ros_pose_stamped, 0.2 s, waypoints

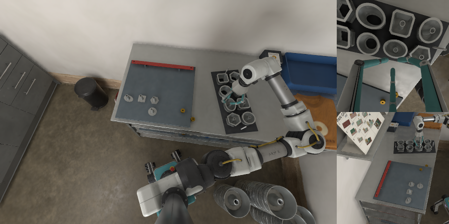R 331 -524 98, -1 1 -100, -83 55 2, 32, tips 0 -22 200, 19 11 200, -19 11 199. Base. Camera 114 -34 913, 33 -13 -93, -38 -92 -1
pose: {position: {x: 0.3307, y: -0.5239, z: 0.0976}, orientation: {x: 0.474, y: -0.881, z: -0.007, w: 0.004}}
gripper: {position: 0.0318}
thumb: {thumb_x: 0.0000, thumb_y: -0.0222, thumb_z: 0.1998}
index: {index_x: 0.0193, index_y: 0.0113, index_z: 0.1996}
middle: {middle_x: -0.0194, middle_y: 0.0110, middle_z: 0.1994}
base: {forward: 0.0000, left: 0.0000, turn_left: 0.000}

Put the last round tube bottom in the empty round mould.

pose: {position: {x: 0.3546, y: -0.4493, z: 0.0971}, orientation: {x: 0.476, y: -0.880, z: -0.009, w: 0.003}}
gripper: {position: 0.0314}
thumb: {thumb_x: 0.0000, thumb_y: -0.0221, thumb_z: 0.1998}
index: {index_x: 0.0194, index_y: 0.0112, index_z: 0.1995}
middle: {middle_x: -0.0195, middle_y: 0.0110, middle_z: 0.1994}
base: {forward: 0.0001, left: -0.0002, turn_left: 0.000}
